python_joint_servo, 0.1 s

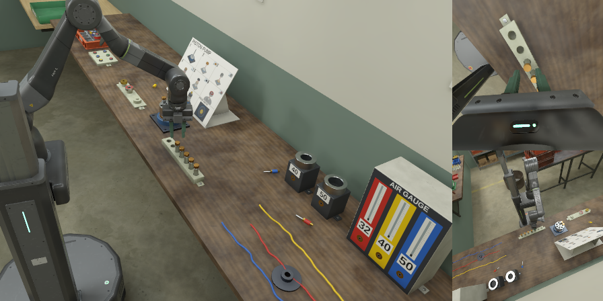R joints 90 45 78 0 58 -77, -7 -547 105, 0 0 -100, -22 -98 0, 32. Torso joints 493. Base. Camera -1176 -236 911, 74 -33 -58, -35 -93 8
arm.servo_j([1.573, 0.779, 1.354, -0.001, 1.004, -1.352])
arm.gripper.move(0.032)
torso.move(0.493)
base.move(0.000, 0.000, 0.000)

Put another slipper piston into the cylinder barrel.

arm.servo_j([1.573, 0.786, 1.356, -0.001, 0.995, -1.352])
